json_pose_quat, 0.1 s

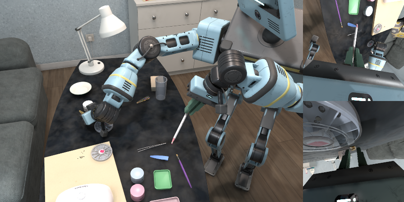R 605 -609 20, -20 -80 -57, 97 -25 0, 21. L 585 -140 244, 5 -45 -89, 41 -80 43, 6. Camera 1162 55 776, -66 -39 -64, -51 86 0
{"right": {"position": [0.605, -0.609, 0.020], "rotation": [0.286, 0.700, 0.543, -0.365], "gripper": 0.021}, "left": {"position": [0.585, -0.140, 0.244], "rotation": [0.232, 0.950, 0.209, -0.027], "gripper": 0.006}}

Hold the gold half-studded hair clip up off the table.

{"right": {"position": [0.605, -0.608, 0.020], "gripper": 0.016}, "left": {"gripper": 0.000}}
